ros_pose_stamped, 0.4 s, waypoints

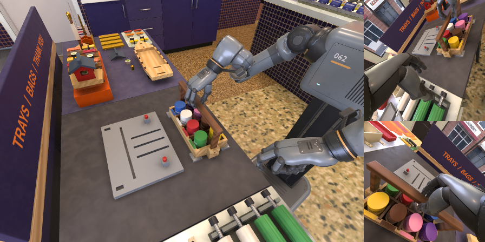R 514 -312 160, 6 0 -100, 99 -15 6, 18, tips 17 29 124, 25 63 124, 6 63 124, -14 43 56. L 520 39 190, 0 0 -100, -68 73 0, 68, tips 16 -4 124, 27 -88 125, 6 -89 124, -13 -40 66. Base. Camera 871 84 620, -40 -56 -73, -82 57 1
right_pose: {position: {x: 0.5138, y: -0.3124, z: 0.1601}, orientation: {x: 0.760, y: 0.650, z: 0.023, w: 0.019}}
right_gripper: {position: 0.0178}
right_thumb: {thumb_x: 0.0171, thumb_y: 0.0289, thumb_z: 0.1235}
right_index: {index_x: 0.0250, index_y: 0.0634, index_z: 0.1241}
right_middle: {middle_x: 0.0056, middle_y: 0.0629, middle_z: 0.1241}
right_ring: {ring_x: -0.0136, ring_y: 0.0429, ring_z: 0.0564}
left_pose: {position: {x: 0.5196, y: 0.0394, z: 0.1905}, orientation: {x: -0.364, y: 0.931, z: -0.001, w: 0.001}}
left_gripper: {position: 0.0680}
left_thumb: {thumb_x: 0.0164, thumb_y: -0.0040, thumb_z: 0.1239}
left_index: {index_x: 0.0274, index_y: -0.0884, index_z: 0.1249}
left_middle: {middle_x: 0.0056, middle_y: -0.0886, middle_z: 0.1242}
left_ring: {ring_x: -0.0131, ring_y: -0.0399, ring_z: 0.0663}
base: {forward: 0.0000, left: 0.0000, turn_left: 0.000}

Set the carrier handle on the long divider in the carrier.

right_pose: {position: {x: 0.5139, y: -0.3125, z: 0.1610}, orientation: {x: 0.759, y: 0.650, z: 0.023, w: 0.019}}
right_gripper: {position: 0.0233}
right_thumb: {thumb_x: 0.0167, thumb_y: 0.0253, thumb_z: 0.1240}
right_index: {index_x: 0.0250, index_y: 0.0658, index_z: 0.1244}
right_middle: {middle_x: 0.0056, middle_y: 0.0653, middle_z: 0.1244}
right_ring: {ring_x: -0.0135, ring_y: 0.0430, ring_z: 0.0564}
left_pose: {position: {x: 0.5194, y: 0.0394, z: 0.1905}, orientation: {x: -0.364, y: 0.931, z: -0.001, w: 0.000}}
left_gripper: {position: 0.0681}
left_thumb: {thumb_x: 0.0163, thumb_y: -0.0042, thumb_z: 0.1239}
left_index: {index_x: 0.0272, index_y: -0.0886, index_z: 0.1249}
left_middle: {middle_x: 0.0056, middle_y: -0.0888, middle_z: 0.1242}
left_ring: {ring_x: -0.0133, ring_y: -0.0400, ring_z: 0.0657}
base: {forward: -0.0001, left: 0.0000, turn_left: 0.000}
